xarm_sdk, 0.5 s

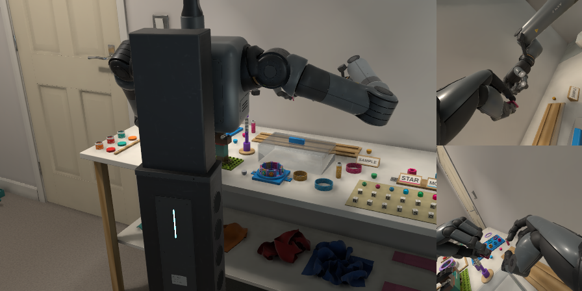R 503 -264 237, -17 84 -52, 95 27 14, 10, tips 17 28 108, 26 65 109, 6 44 75, -13 40 66. L 469 -213 245, 43 -48 -77, -41 66 -63, 0, tips 16 -36 123, 24 -54 125, 6 -45 63, -14 -43 56. Base. Camera -1179 -463 725, 88 29 -38, 30 -95 -3
right.set_servo_cartesian([503.3, -264.1, 236.5, 164.7, -57.6, 119.1])
right.set_gripper_position(91)
right.move_thumb(17.1, 27.6, 107.8)
right.move_index(25.6, 64.8, 109.4)
right.move_middle(5.6, 44.0, 74.6)
right.move_ring(-13.1, 39.9, 66.3)
left.set_servo_cartesian([468.7, -212.9, 245.3, -140.6, 4.9, -144.2])
left.set_gripper_position(0)
left.move_thumb(16.0, -35.6, 123.0)
left.move_index(24.1, -54.2, 125.2)
left.move_middle(5.6, -45.1, 63.2)
left.move_ring(-13.5, -42.5, 56.4)
base.move(0.0, 0.0, 0.0)

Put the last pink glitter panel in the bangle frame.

right.set_servo_cartesian([499.4, -380.1, 235.1, 164.6, -57.6, 119.2])
right.move_thumb(17.1, 27.7, 107.8)
right.move_index(25.3, 64.4, 109.3)
right.move_middle(5.6, 43.9, 74.4)
right.move_ring(-13.2, 39.9, 66.4)
left.set_servo_cartesian([385.7, -204.9, 194.9, -152.1, 5.9, -163.2])
left.move_thumb(18.0, -44.9, 120.1)
left.move_index(23.3, -44.0, 120.8)
left.move_middle(5.6, -44.6, 63.5)
left.move_ring(-13.4, -42.2, 56.7)
